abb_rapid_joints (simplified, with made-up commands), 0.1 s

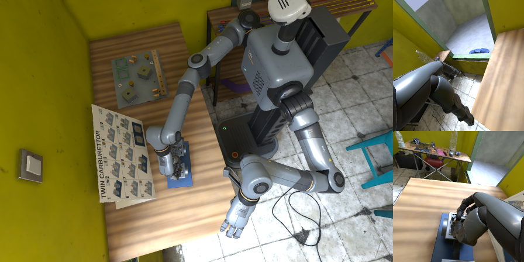R joints 87 -4 -63 40 97 -61 -1, 566 266 101, -37 7 -93, 46 88 -12, 0, tips 17 35 108, 25 55 109, 6 43 69, -13 41 61. L joints -15 71 34 130 51 -103 65, 423 509 239, 1 0 -100, -64 -77 0, 96, tips 17 13 122, 29 -106 123, 6 -107 125, -18 -107 121. Torso joints 606. Base. Camera 523 502 1064, -8 -38 -92, -96 29 -3
T_ROB_R: MoveAbsJ [87.4,-3.7,-63.1,40.3,97.1,-61.5,-0.9], v10, fine, tool0;
T_ROB_R: g_MoveTo 0.0;
T_ROB_R: Set_thumb [17.3,34.7,107.9];
T_ROB_R: Set_index [24.7,55.2,109.4];
T_ROB_R: Set_middle [5.6,43.5,69.1];
T_ROB_R: Set_ring [-13.3,41.0,61.1];
T_ROB_L: MoveAbsJ [-14.8,71.0,34.4,129.8,50.8,-103.2,64.6], v10, fine, tool0;
T_ROB_L: g_MoveTo 96.0;
T_ROB_L: Set_thumb [16.9,12.6,122.0];
T_ROB_L: Set_index [29.1,-106.0,123.5];
T_ROB_L: Set_middle [5.6,-106.9,124.6];
T_ROB_L: Set_ring [-18.0,-107.0,121.0];
Set_torso [605.7];
Set_base [0.0,0.0,0.0];

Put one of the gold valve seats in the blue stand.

T_ROB_R: MoveAbsJ [88.2,-3.8,-65.4,39.4,99.7,-60.3,-1.6], v100, fine, tool0;
T_ROB_R: Set_thumb [18.2,38.4,106.4];
T_ROB_R: Set_index [24.6,51.8,107.7];
T_ROB_R: Set_middle [5.6,43.4,69.7];
T_ROB_R: Set_ring [-13.2,41.1,61.0];
